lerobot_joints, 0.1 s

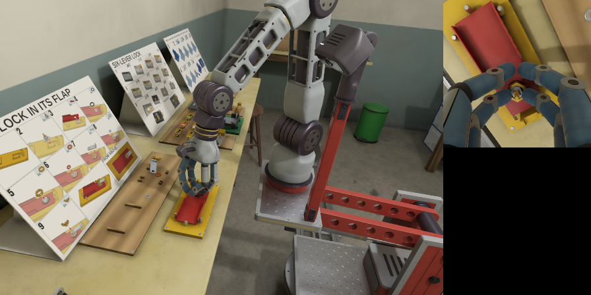R joints -48 5 130 6 34 71, 593 320 44, 10 19 -98, 88 -47 0, 1, tips 18 -9 145, 18 9 144, -18 13 147, -18 -15 147. Torso joints 245. Base. Camera 439 942 539, 12 -86 -49, -98 -19 8
{"j1.pos": -47.6, "j2.pos": 4.7, "j3.pos": 130.1, "j4.pos": 5.5, "j5.pos": 33.7, "j6.pos": 71.1, "grip.pos": 1, "thumb_x.pos": 18.4, "thumb_y.pos": -8.5, "thumb_z.pos": 145.1, "index_x.pos": 18.4, "index_y.pos": 8.7, "index_z.pos": 144.3, "middle_x.pos": -18.4, "middle_y.pos": 13.2, "middle_z.pos": 146.8, "ring_x.pos": -18.4, "ring_y.pos": -14.6, "ring_z.pos": 146.6, "t1.pos": 245.1, "forward.pos": 0.0, "left.pos": 0.0, "turn_left.pos": 0.0}

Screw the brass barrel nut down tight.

{"j1.pos": -50.0, "j2.pos": 4.7, "j3.pos": 130.0, "j4.pos": -4.2, "j5.pos": 33.5, "j6.pos": 104.5, "grip.pos": 0, "thumb_x.pos": 18.4, "thumb_y.pos": -2.8, "thumb_z.pos": 142.2, "index_x.pos": 18.4, "index_y.pos": 0.8, "index_z.pos": 141.4, "middle_x.pos": -18.4, "middle_y.pos": 0.0, "middle_z.pos": 140.7, "ring_x.pos": -18.4, "ring_y.pos": -0.8, "ring_z.pos": 140.8, "t1.pos": 245.1, "forward.pos": 0.0, "left.pos": -0.1, "turn_left.pos": 0.0}
